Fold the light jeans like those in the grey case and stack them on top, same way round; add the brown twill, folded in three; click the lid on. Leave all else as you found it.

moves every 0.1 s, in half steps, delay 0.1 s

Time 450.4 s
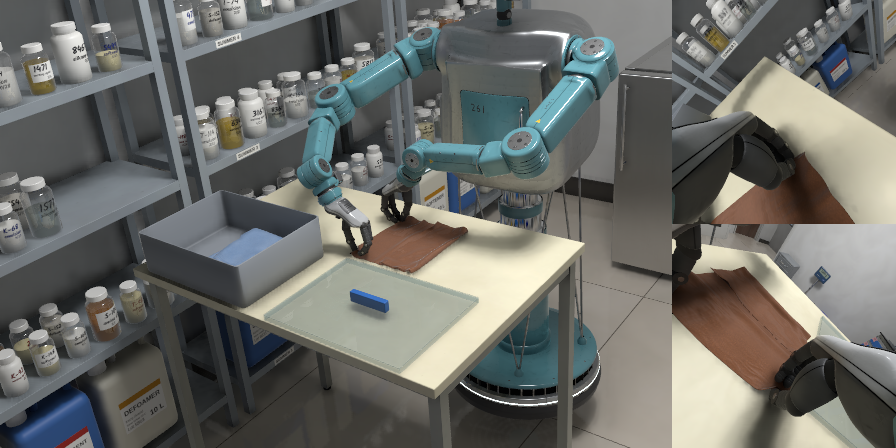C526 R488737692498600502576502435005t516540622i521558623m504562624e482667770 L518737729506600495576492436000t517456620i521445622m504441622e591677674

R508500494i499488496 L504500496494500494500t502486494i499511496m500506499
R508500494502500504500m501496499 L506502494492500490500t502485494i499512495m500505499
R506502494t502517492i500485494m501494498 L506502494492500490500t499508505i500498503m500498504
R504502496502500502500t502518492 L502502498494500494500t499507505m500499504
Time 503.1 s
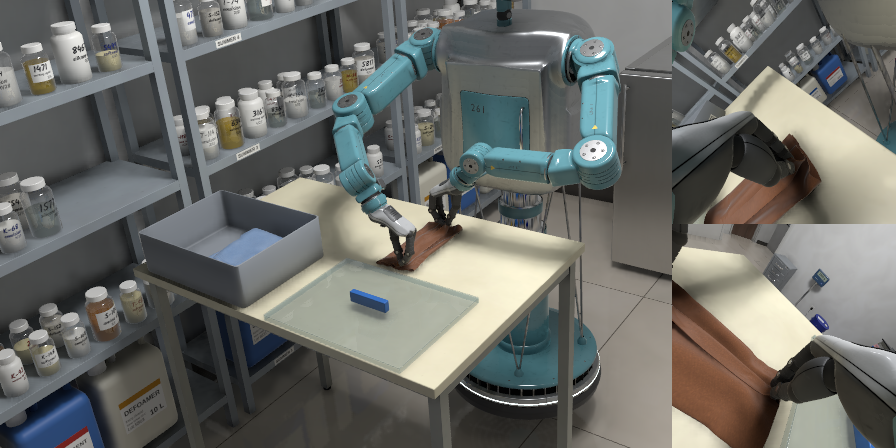C526 R515733667499600501577501436000t515541626i522550626m504550626e493667748 L547732709499600502576502436000t513457623i518446625m504448623e625678652

Rt504534484i497477489m501486493
Rt504533485
hold
Ri496480490
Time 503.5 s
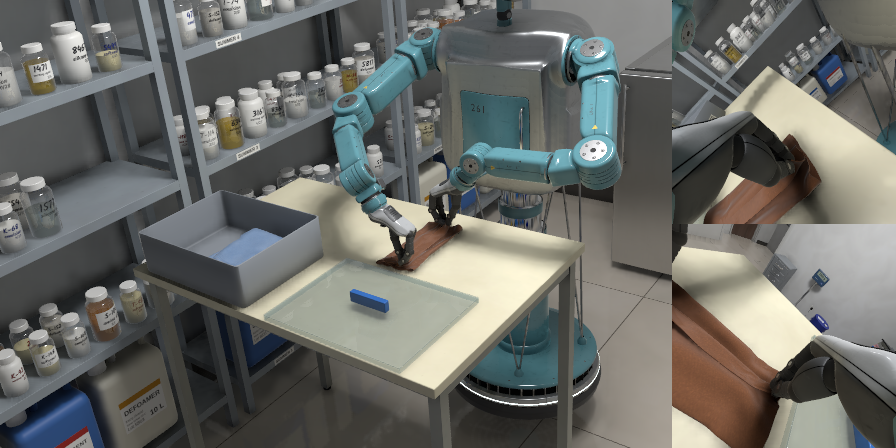C526 R515733667499600501577501436000t515543625i522548625m505548626e493667748 L547732709499600501576502436000t513457622i518446625m504448623e625678652

hold
Rt505531485
hold
hold
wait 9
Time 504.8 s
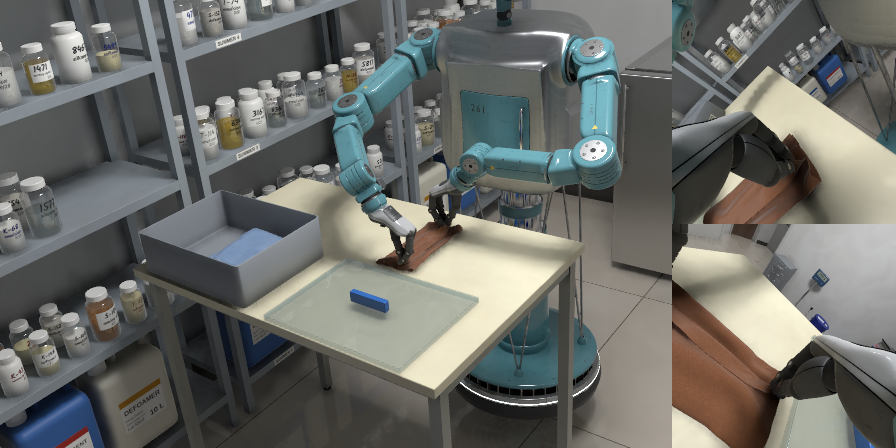C526 R515733667499600501577501436000t514546625i522548625m505546625e493667748 L547732708499600502576502436000t513457622i518446625m504448623e625678652

hold
hold
hold
hold
hold
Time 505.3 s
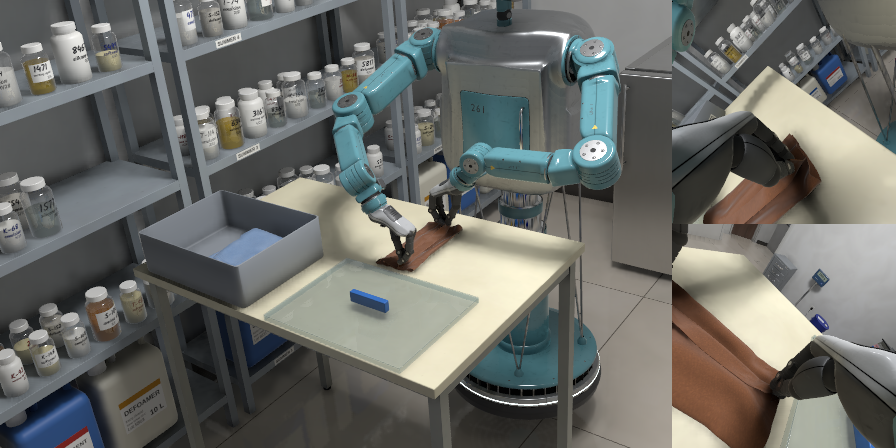C526 R515733667499600501577501436000t514546625i522548625m505546625e493667748 L547732709499600502576502436000t512457622i518446625m504448623e625678652

hold
Lt506476489
hold
hold
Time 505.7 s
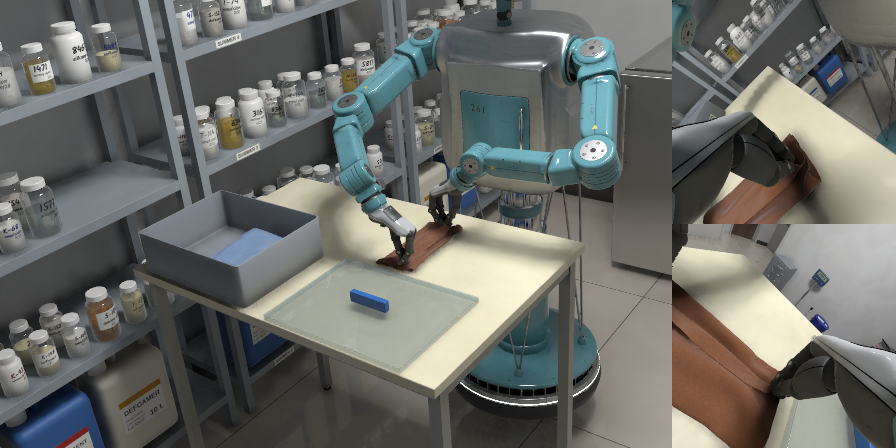C526 R515733667499600501577501436000t514546625i522548625m505546625e493667748 L547732708499600501576502436000t512456622i518446625m504448623e625678652

Lm501506497
Li501520491
L500498500
R500498500
L502496498500500502500
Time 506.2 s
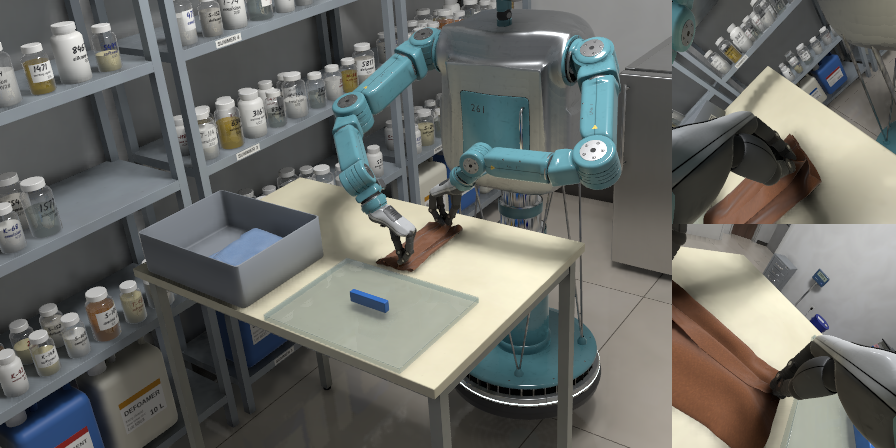C526 R515733667499600501577501436000t514546625i522548625m505546625e493667748 L547732709499600502576502436000t514456623i522447625m505448623e625678652

R500496500m500491494 L502496498502500504500t504476488
R500492500t505530486 L502494498504500504500
R498490500498500498500t505530485 L504492498506500506500
R498490502496500496500t505527487i496482491m501492495 L506490498506500508500
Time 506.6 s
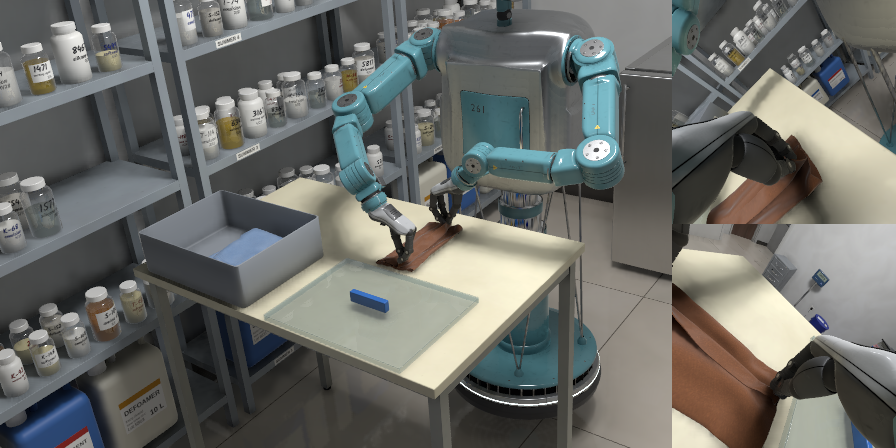C526 R515732667499600501577501436000t513547624i522548625m504546625e493667748 L547731708496600503576505436000t515456623i522447625m505448623e626678652

R498490504496500494500t504514494i498491496m501499498 L506490498508500510500
R498486504494500492500t502502498i499499499m500503499 L506492496510500510500
R496486502492500492500t502491500i499508500m500511501 L508496496510500510500
R494488504492500490500t501495501i499501500m500504501 L508498496510500512500
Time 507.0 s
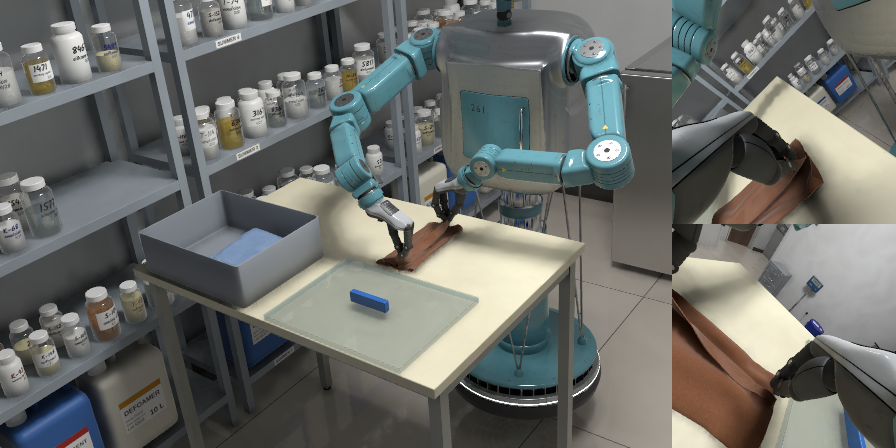C526 R514729667504600496577494436000t514545624i522552626m504549624e491667752 L548729708488599510576516436000t515456623i522447625m505448623e633678651

R496490506492500488500t501491501i499506500m500508501 L510500496512500512500
R494490506490500488500t501495500i499503500m500503500 L510502492512500514500
R490490506486500486500t500491500i499509500m500509500 L510504492512500514500
R490492508486500484500t500498500i500502500m500502500 L510504494512500514500
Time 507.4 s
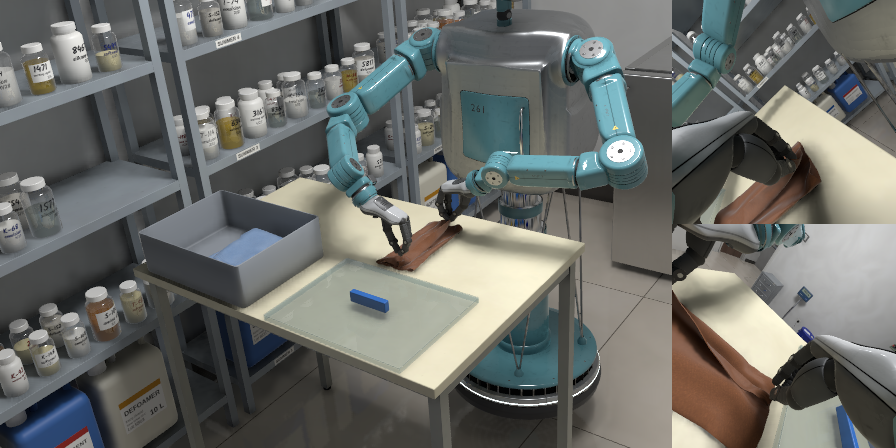C526 R514727668512599490576484437003t515538624i521556625m504556625e490669755 L550729707479596517574527438000t515456623i522447625m505448623e639679651

R490494510488500484500t500494500i500506500m500506500 L510506494510500512500
R490496508488500486500t500497500i500503500m500503500 L508508494510500510500
R492496506490502490500t500491500i500508500m500508500 L506506496508500508500
R494498506492500492500t500497500i500502500m500502500 L504504496506500506500
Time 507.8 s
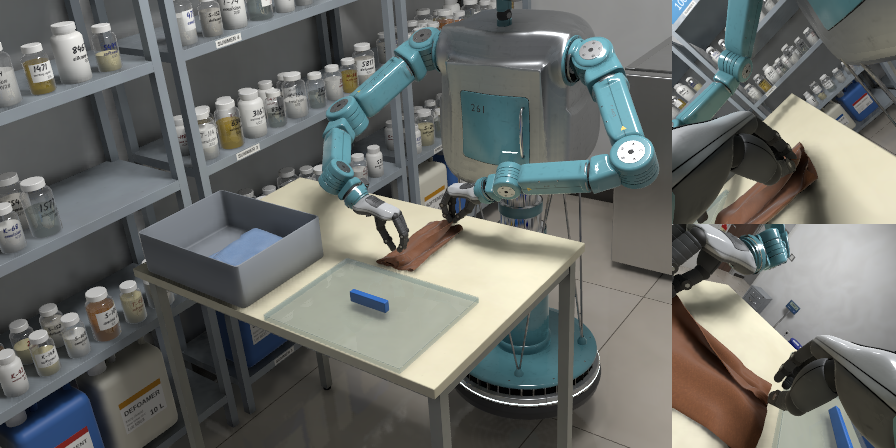C526 R512726670523596481573470439015t515532624i521562626m504562625e489673759 L551730706471593524571538440000t515456623i522447625m505448623e645680651

R496498504496500494500t500494500i500505500m500505500 L504504498504500504500
R498500502498500496500
hold
hold
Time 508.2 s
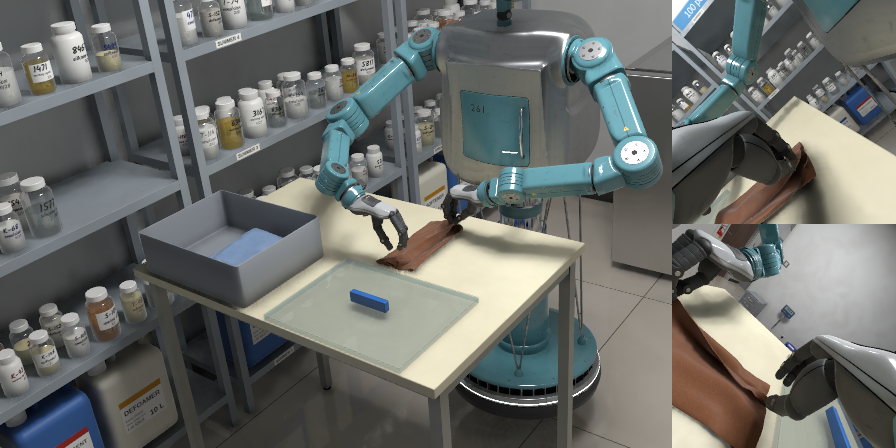C526 R511725670526594478572466440026t515526625i521567626m504568625e489675761 L552730706469591526570541441000t515456623i522447625m505448623e647680652

hold
R502500502t500501500
R502500504502500502500t500502500i500499500m500499500
R504500508504500504500i500498500m500498500 L500500500
R508498512504500504500t500503500i500496500m500497500
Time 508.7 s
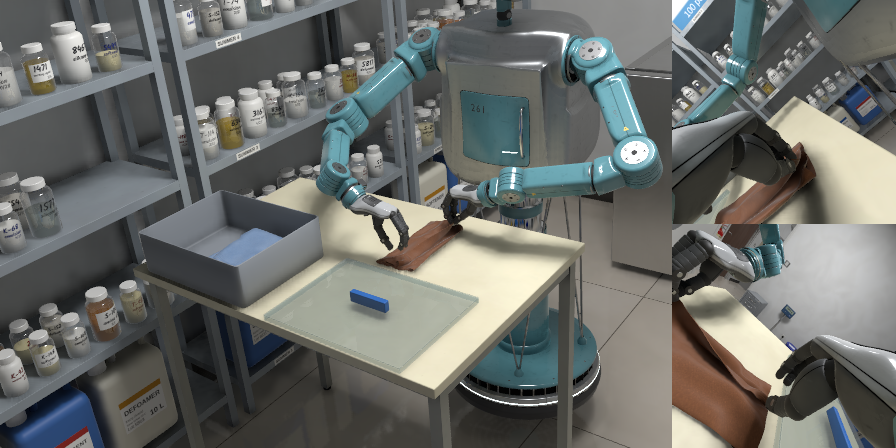C526 R512725671525594479572467439026t515526625i521568626m504568625e489675762 L552730706469591526570541441000t515456623i522447625m505448623e647680652

R512498518504500506500t501504499i500497499m500499499
R514496522506500508500t501510498i500494498m500497499e484482518
R516496526508500508500t500504500i500497500m500496500
R518498526508500508500t500505499i500496500m500498500
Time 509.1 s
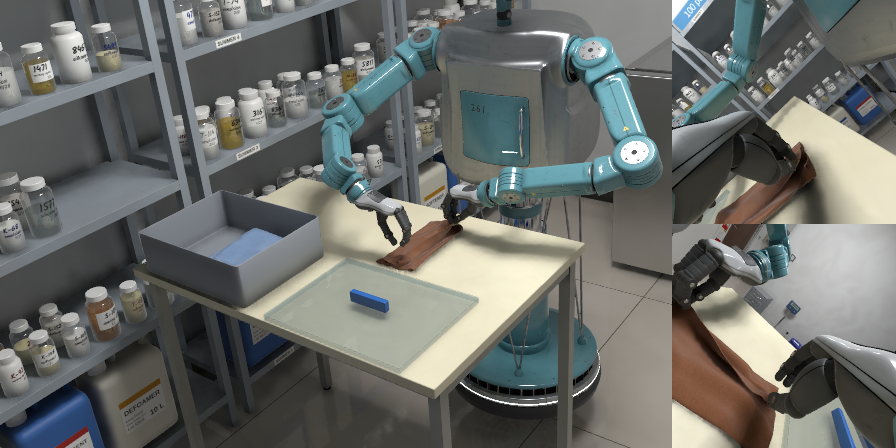C526 R514725675520596482574473438016t516533623i521562624m504565625e486673765 L552730706469591526570541441000t515456623i522447625m505448623e647680652

R518500528508500508500t499497501i500502501
R518498526506500508500t500502500i500496500m500495500
R520500526506500508500t500501501m500496501
R522500526508500508500t500503500m500496500
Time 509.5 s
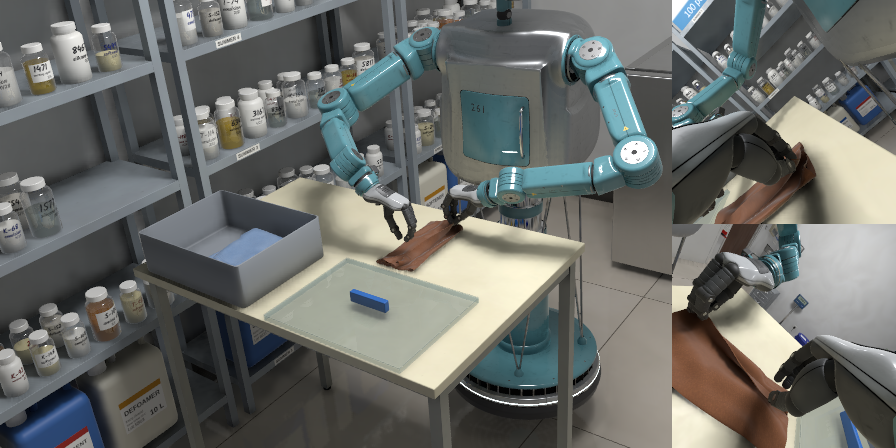C526 R518725682514598488575482437010t515534624i521559625m504560625e483669770 L552730706469591526570541441000t515456623i522447625m505448623e647680652

R522500526508500506500m500499500
R522498524506500506500t501509497i500494498m500497498
R522500524506500506500t500501500i500499500m500499500
R524502524504498506500t500504499i500497499m500498499e492486506
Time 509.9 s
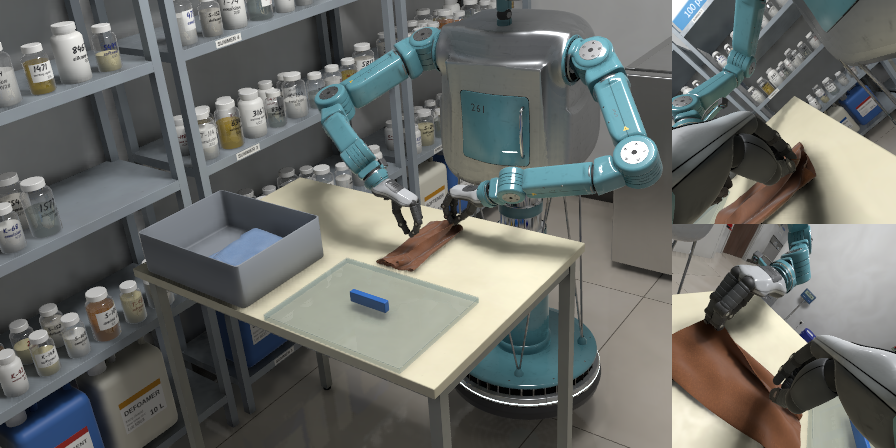C526 R523725687509599492576488436001t516540623i521555624m504557624e481666772 L552730706469591526570541441000t515456623i522447625m505448623e647680652

R524506526504498504500t499496502i500502501m500500501e492486508
R522506526504500504500t500499500i500501500e494492508
R522506524506500504500t501508497i500495498m500497499
R522508524506500504500t500503500i500497500m500496500
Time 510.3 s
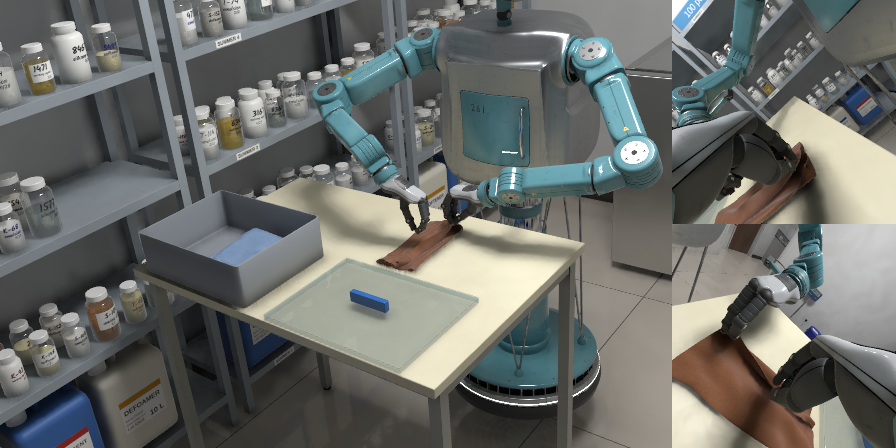C526 R527726692506600495576492436004t515538624i521556625m504557625e480665773 L552730706469591526570541441000t515456623i522447625m505448623e647680652

R522512522504500506500i500499501m500495500
R520516520504500506500i500499502
R516522514506500506500t500502501i500497501m500497500
R512528506506500506500t500502500i500497500m500499500
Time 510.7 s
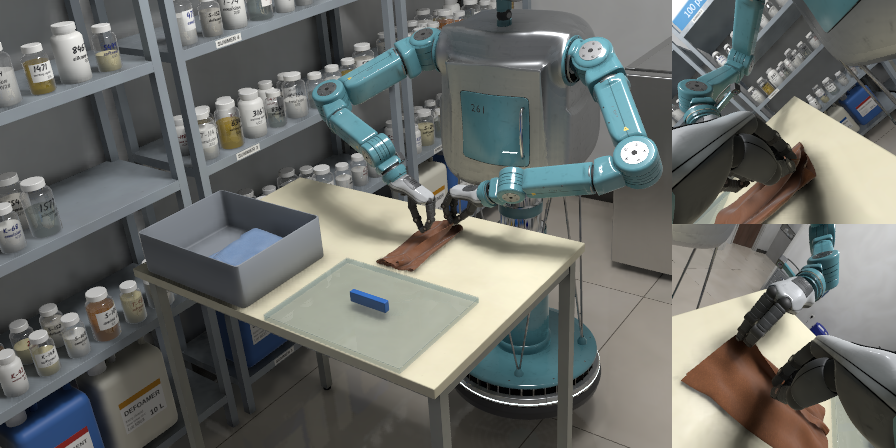C526 R531728697502600498577498436000t515540624i521554626m504552625e480664774 L552730706469591526570540441000t515456623i522447625m505448623e647680652

R508530496504500504500t501509497i499493497m500496499
R504526490502500502500t502520492i499486494m501493497
R496516482t502522490i499485493m501492496
R488506474t504527486i498481490m501491495
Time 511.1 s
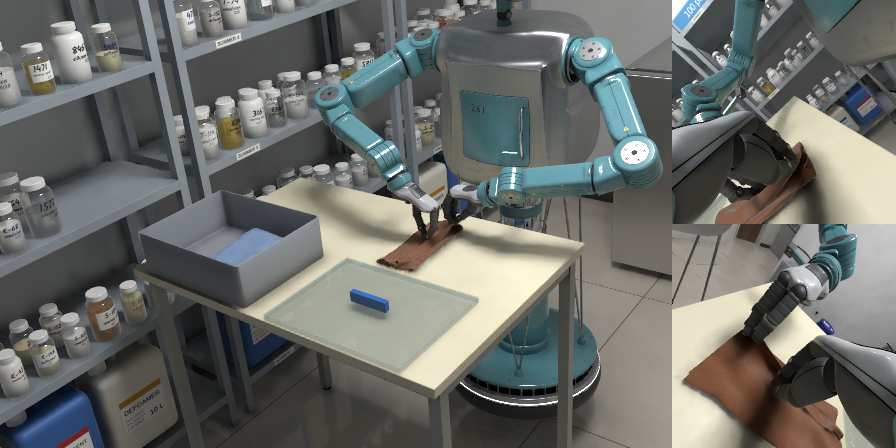C526 R532734696499600501577502436000t515544623i522551625m504549624e481667771 L552730706469591526570540441000t515456623i522447625m505448623e647680652

R484502470i496482491
R484502470t504523488i495485492
R484500470i497484492
R482500470
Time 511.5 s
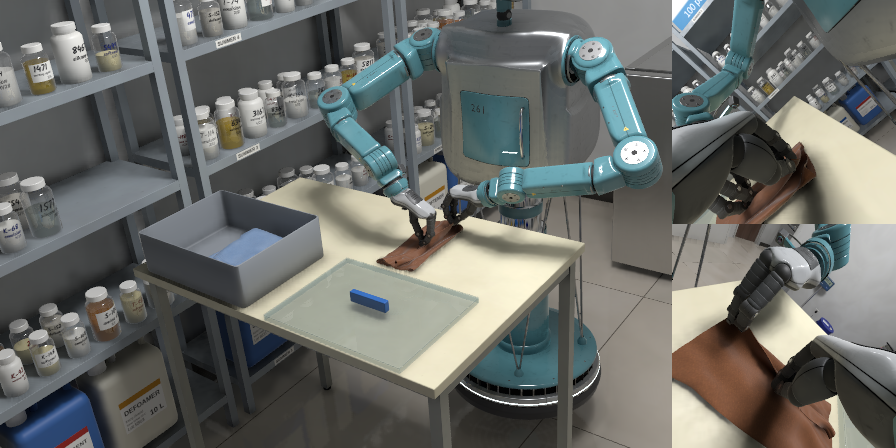C526 R529735689499600501577501436000t513548622i521550625m505549624e483668766 L552730706469591526570540441000t515456623i522447625m505448623e647680652

R480500472
R482500472e508494478
R482498472
R482498472
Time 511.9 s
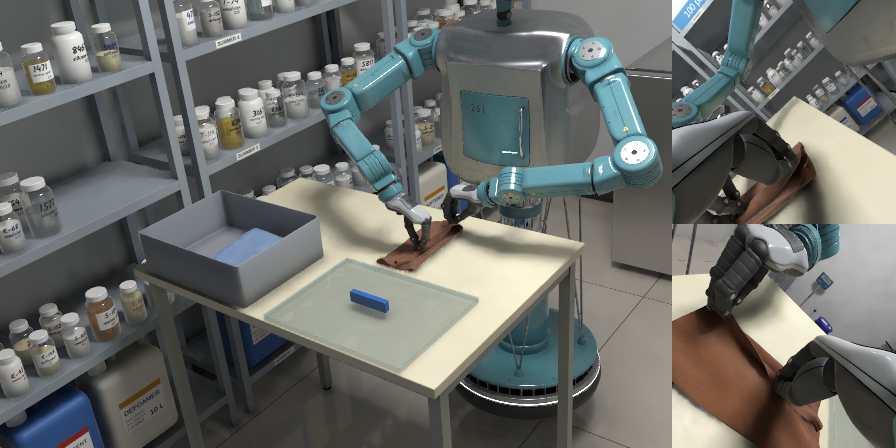C526 R525735684499600501577501436000t514548622i522549625m505549624e485668763 L552730706469591526570540441000t515456623i522447625m505448623e647680652

R484500472
R484500470
R484500470
R484500470
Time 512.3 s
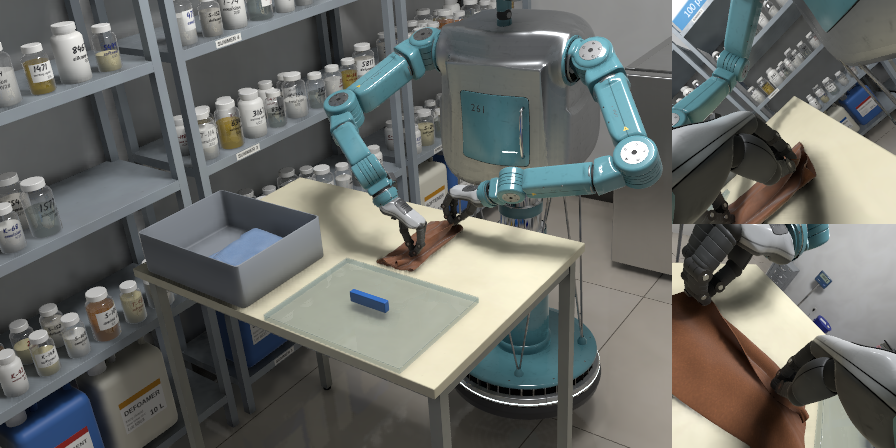C526 R522735677499600501577502436000t514548622i522549625m505549624e487668758 L552730706469591526570540441000t515456623i522447625m505448623e647680652

R484498470
R486498470
R486496472
R488496474
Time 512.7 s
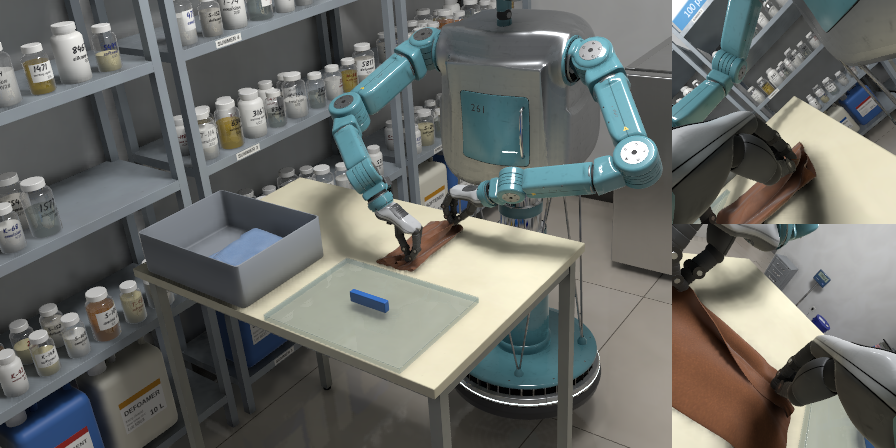C526 R518734670499600501577502436000t514548622i522549625m505549624e492668751 L552730706469591526570540441000t515456623i522447625m505448623e647680652

R492496478
R494496484
R494496490
R496498492t504519491i498485493m500492496
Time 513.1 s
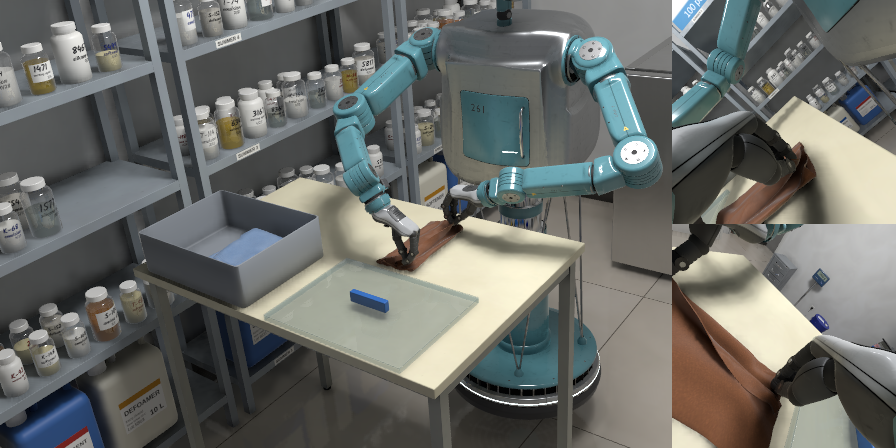C526 R517733667499600501577502436000t514548622i522549625m505549624e494668749 L552730706469591526570540441000t515456623i522447625m505448623e647680652

Rt503511495i499491496m499496498
Rt502503498i500496499m499499500
Rt501495500i502500500m499501501
Rm500502501
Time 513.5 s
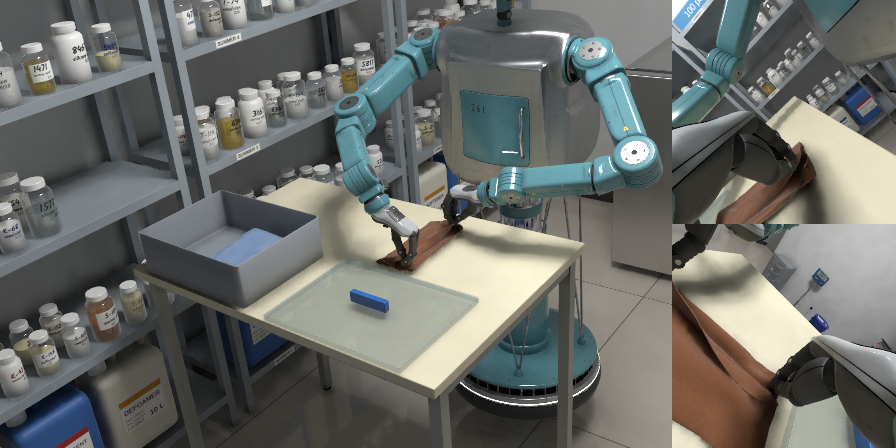C526 R517733666499600501577502436000t513547622i523550625m503550625e495668748 L552730706469591526570541441000t515456623i522447625m505448623e647680652

Rt500496500i500501500
hold
R500498502500500498500
R502496504498500498500t500498501i501500501m499501501
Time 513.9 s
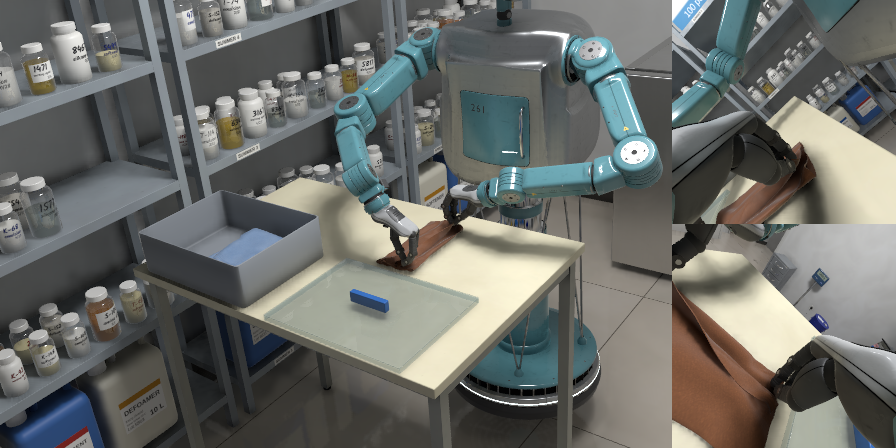C526 R517733666499600501577501436000t513544621i523551626m503551626e494668748 L552730706469591526570541441000t515456623i522447625m505448623e647680652

R502492506496500496500t500496501i501503501m499503500
R502488508496500494500t500492501i500507501m499506500
R502484510494500492500t500492502i499507501m500507500
R504484512492500492500t501493501i500507500m501506500
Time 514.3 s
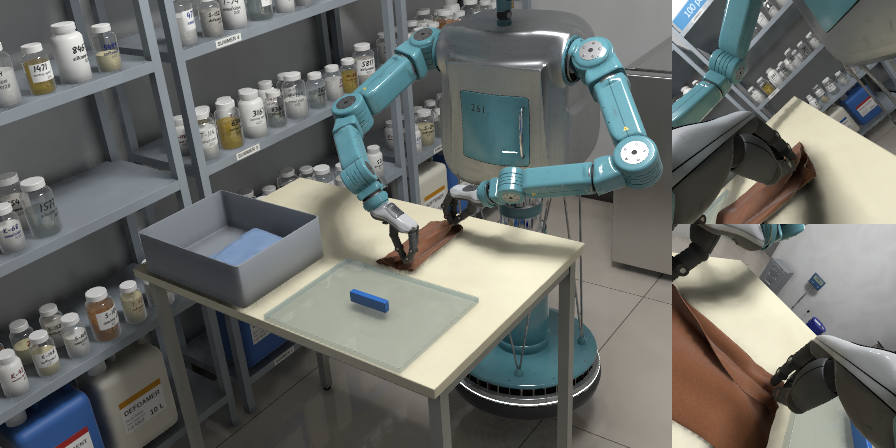C526 R517731668503600498576496436004t513537623i523557627m502556626e492669751 L552730706469591526570541441000t515456623i522447625m505448623e647680652

R506484516492500490500t501496501i499503499
R506484516492500490500t501497501i499503499m501503500
R506486516492500490500e484500528
R506488518492500492500t501497501i499502500m501503500
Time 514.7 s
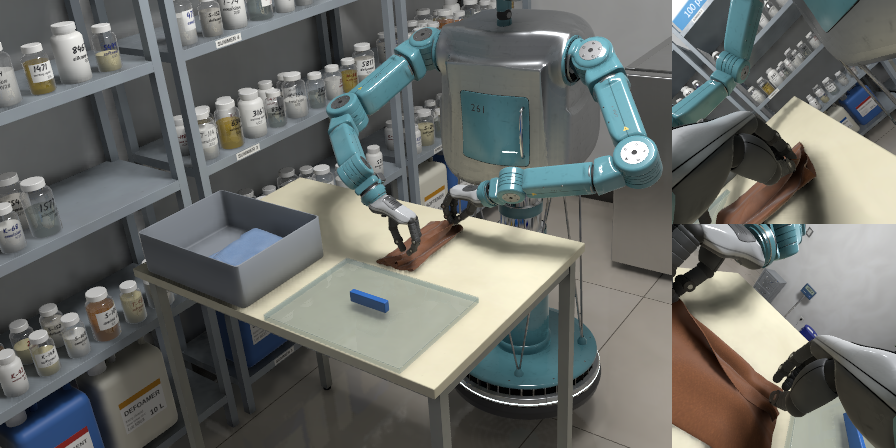C526 R519728670509599492576488436012t514533624i522561626m503560626e489670756 L552730706469591526570541441000t515456623i522447625m505448623e647680652

R508490520492500492500t501499501m501501500
R508492520492500490500t501498500i499501499m501502499
R510496520492500490500i500501500
R512500520492500490500t500498500i500502500m500502500
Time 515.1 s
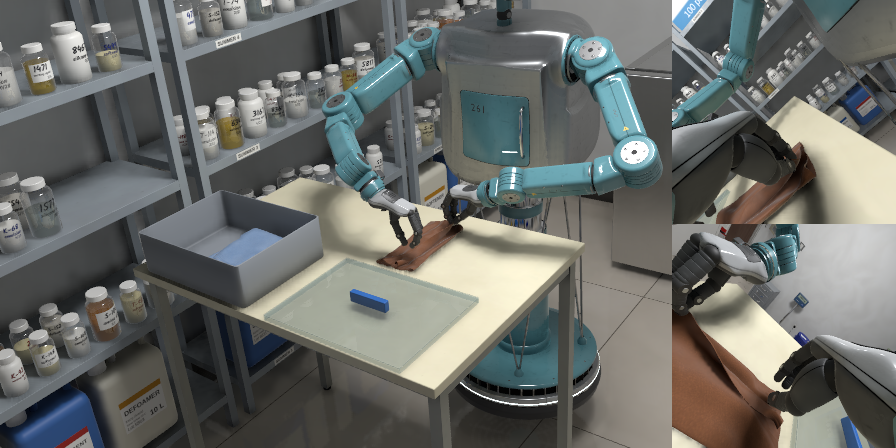C526 R521726675516598486575478437016t515531624i521562625m504562625e486671764 L552730706469591526570541441000t515456623i522447625m505448623e647680652

R512500522492500490500
R512500524494500492500t500498500i500502500m500502500
R512498524494500492500
R512498524492498492500t500498500i500502500m500502500
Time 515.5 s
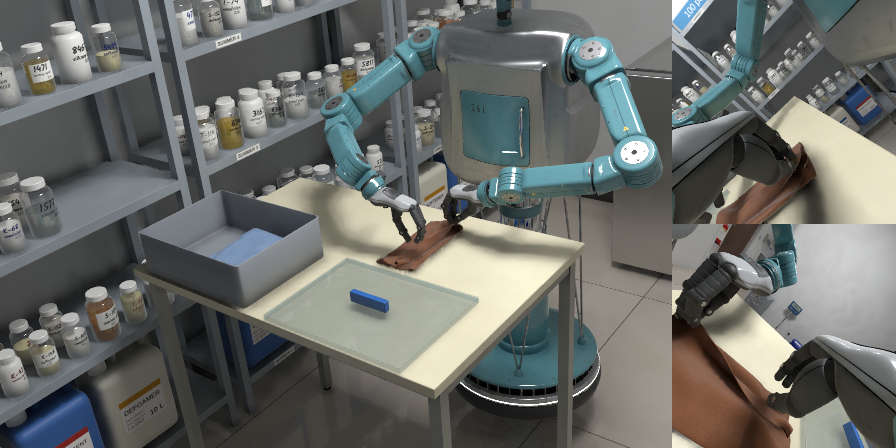C526 R523725679522596481573472438020t515529625i521564626m504564625e485674769 L552730706469591526570541441000t515456623i522447625m505448623e647680652

R514500524492500492500
R514500524494500492500i500502500m500502500
R514500524494500492500i500501500
R516500524494500492500t500499500i500501500
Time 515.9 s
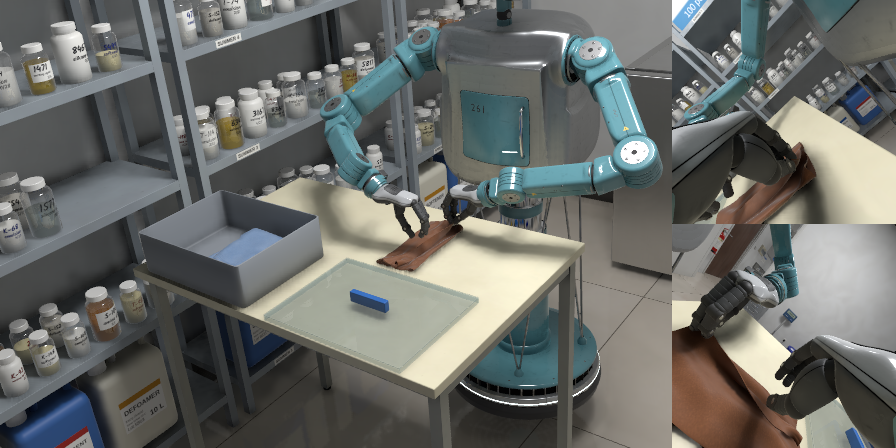C526 R526725684527593477571464440023t515528625i521566626m504566625e484676776 L552730706469591526570541441000t515456623i522447625m505448623e647680652

R514500524494500494500
R516500522496500494500t500499500i500501500
R516502522
R516504520498498498500e498498516
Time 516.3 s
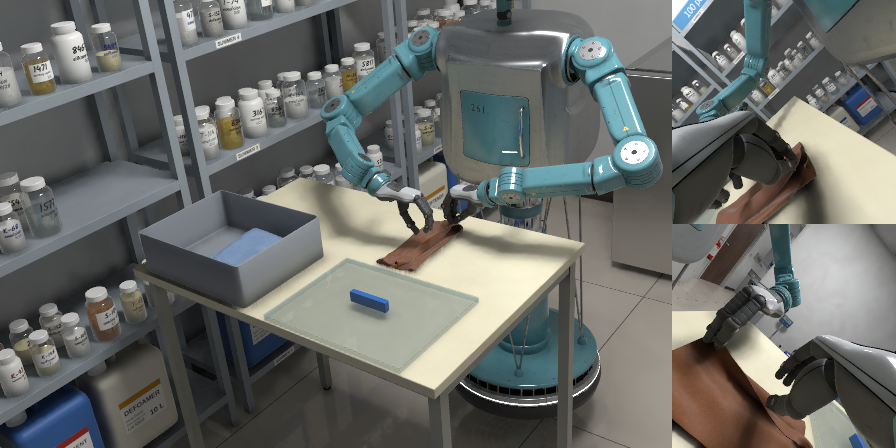C526 R530725689531591473570459441025t515527625i521567626m504567625e484679783 L552730706469591526570541441000t515456623i522447625m505448623e647680652

R514512518
R514518514
R512524510
R508524504
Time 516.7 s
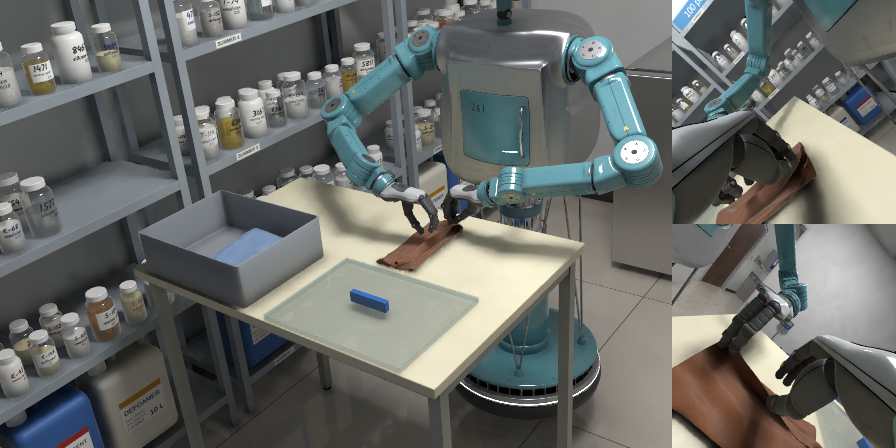C526 R533728692532591473570458442025t515527624i521567626m504567625e484679785 L552730706469591526570541441000t515456623i522447625m505448623e647680652

R508524496
R506520488
R504514482
R500508478
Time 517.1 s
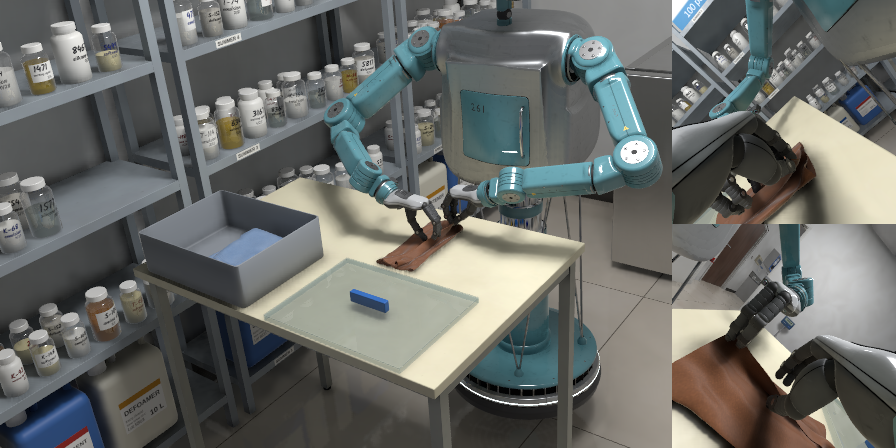C526 R534732691532591473570458442025t515527624i521567626m504567625e486682784 L552730706469591526570540441000t515456623i522447625m505448623e647680652

R494502476
R488500476
R484500476
R484500476
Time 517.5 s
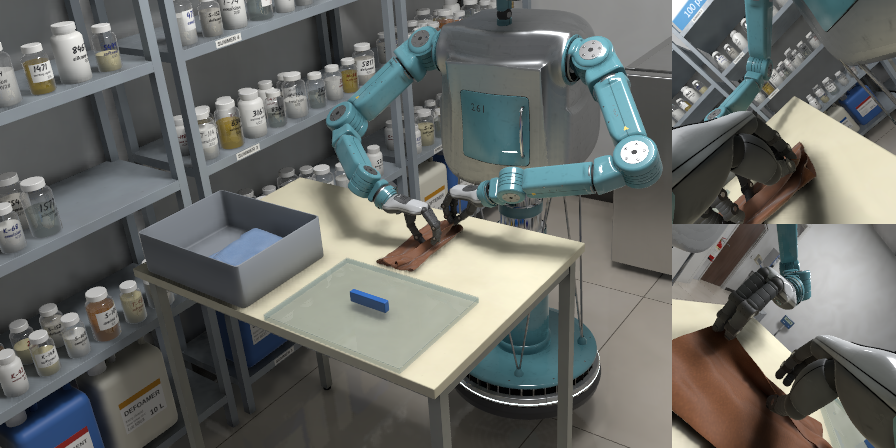C526 R532733686532591473570458442025t515527624i521567626m504567625e488683779 L552730706469591526570540441000t515456623i522447625m505448623e647680652

R484500478
R484500478
R482500478
R482500478
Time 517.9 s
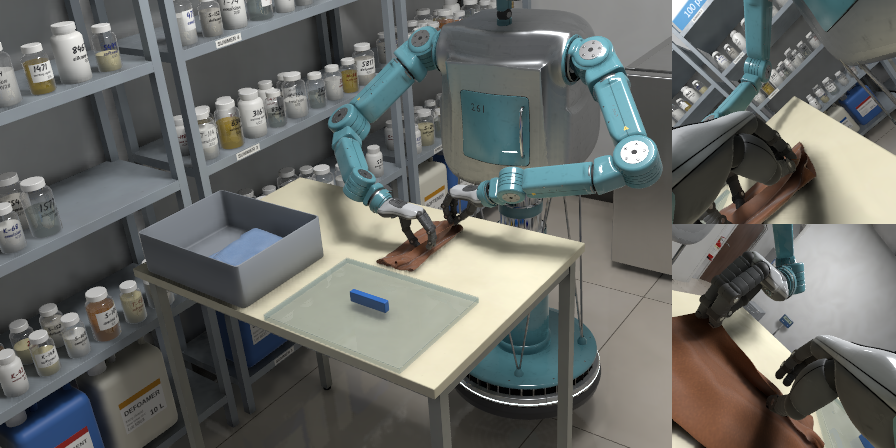C526 R529733681532591473570458442025t515527624i521567626m504567625e489684775 L552730706469591526570540441000t515456623i522447625m505448623e647680652

R484500478e502494478
R484500478
R482500478
R482500478
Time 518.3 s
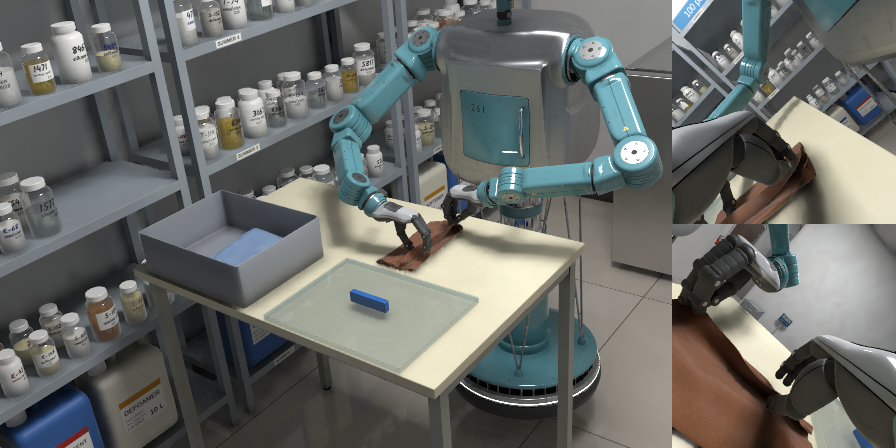C526 R525733676532591473570458442025t515527624i521567626m504567625e490683770 L552730706469591526570540441000t515456623i522447625m505448623e647680652

R484500478
R484500480
R488500484
R490500490
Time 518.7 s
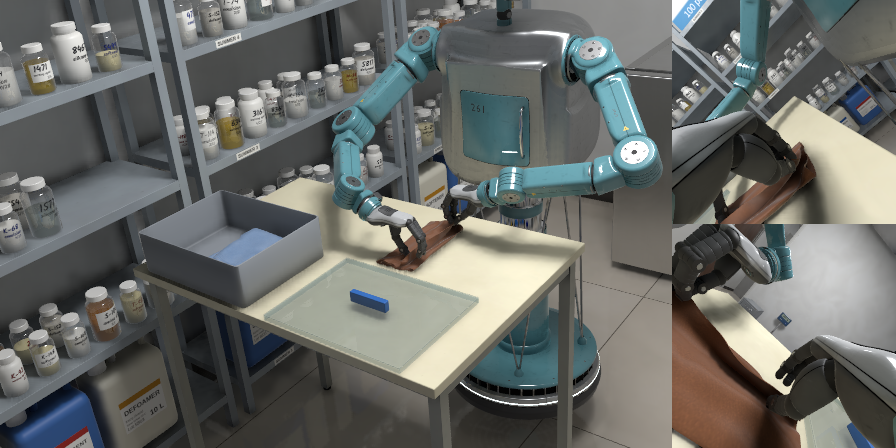C526 R522733672532591473570458442025t515527624i521567626m504567625e492683765 L552730706469591526570540441000t515456623i522447625m505448623e647680652

R494500494
R496500496
hold
hold
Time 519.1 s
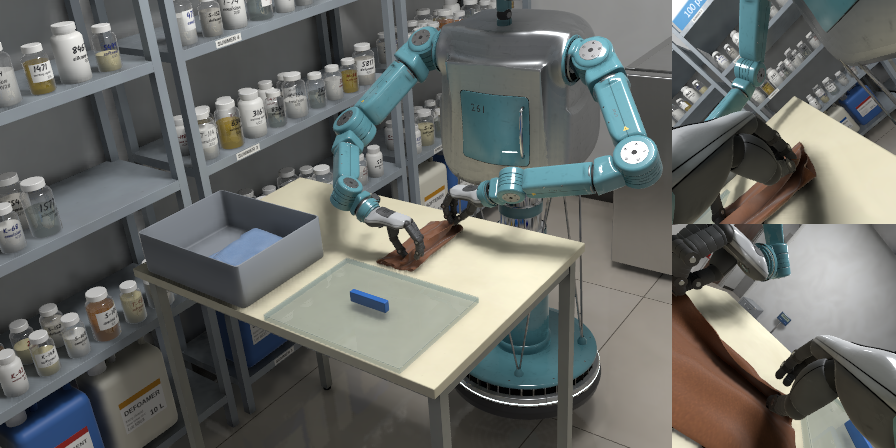C526 R521733671532591473570458442025t515527624i521567626m504567625e493682763 L552730706469591526570540441000t515456623i522447625m505448623e647680652

hold
R498500498
R496500494
R494498488502500502500
R494498484504500504500
R494500482506500506500 L502502498
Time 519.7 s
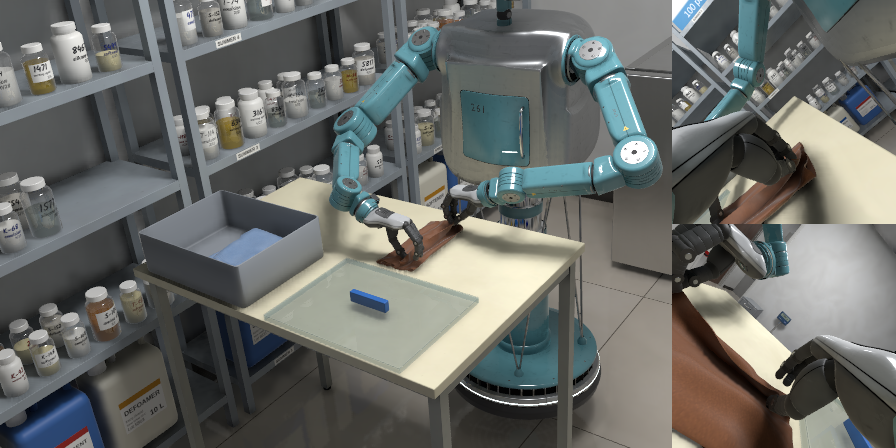C526 R520733669531591474570459442025t515527624i521567626m504567625e494681760 L552730706469591526570540441000t515456623i522447625m505448623e647680652

R494500480508500508500
R498498482508500510500
R502496488508500510500
R504494490508502510500 L500502500
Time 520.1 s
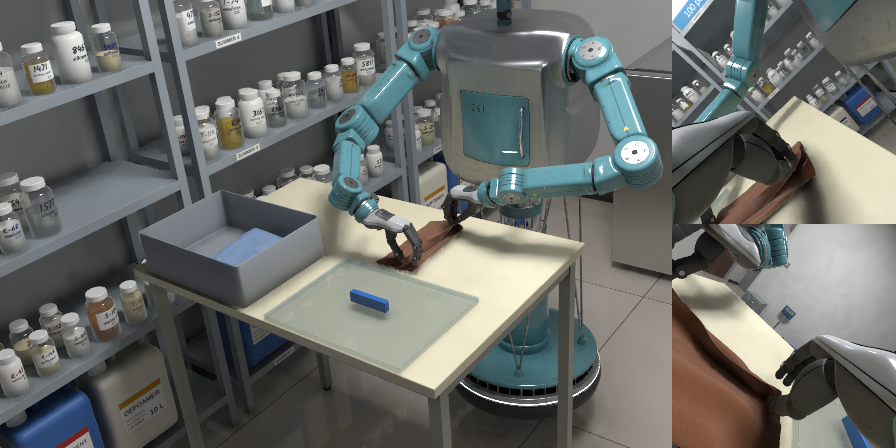C526 R519733665526594479573467440025t515527624i521567626m504567625e495678755 L552731705469591526570541441000t515456623i522447625m505448623e647680652

R504496492510502512500 L502502500
R506496490510500512500 L502502498
R508498492510500510500 L502502498
R508498492508500510500
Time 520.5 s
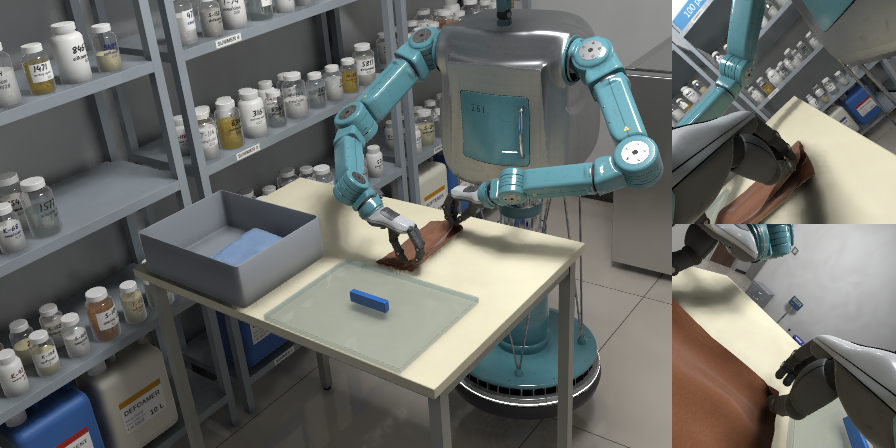C526 R520732664518597485575477437025t515527624i521567626m504567625e495675752 L552731705469591526570541441000t515456623i522447625m505448623e647680652

R508500492508500510500e502478480 L500502500
R510502492510500510500
R510502492510500510500 L502502500
R510502492508500510500 L502502498
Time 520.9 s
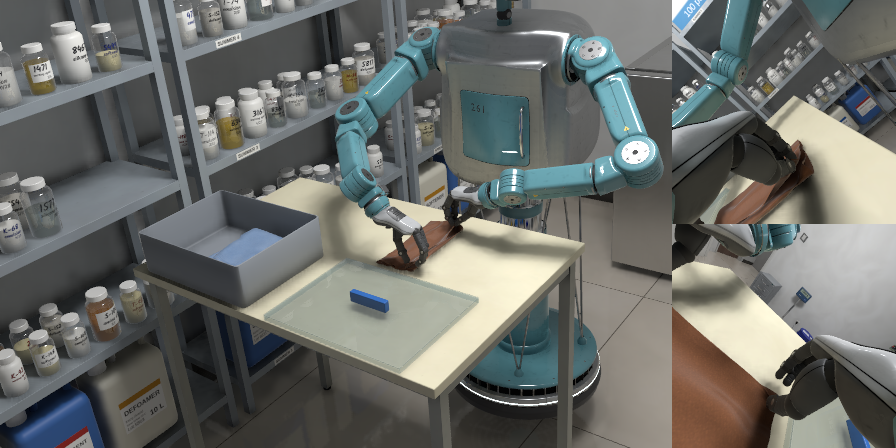C526 R522732662510599492576487436025t515527624i521567626m504567625e496671748 L552731705469591526570541441000t515456623i522447625m505448623e648680652

R506502492506500508500
R506502496
R504502498502500502500
hold
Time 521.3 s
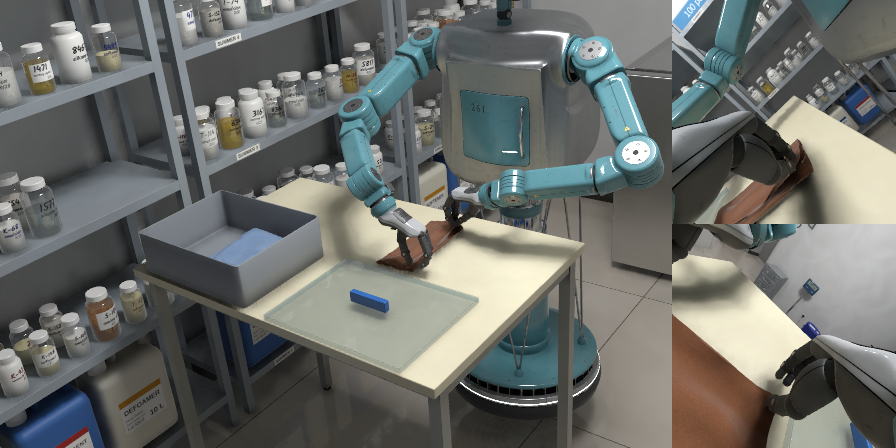C526 R523733661506600495576492436025t515527624i521567626m504567625e497669745 L553732705469591526570541441000t515456623i522447625m505448623e648680652

hold
hold
R500498500 L500500500498500498500t504478490i498517492m499505498
Rt501499500m500501500 L500500500494500496500t502489496i498509496m499501500e490488492
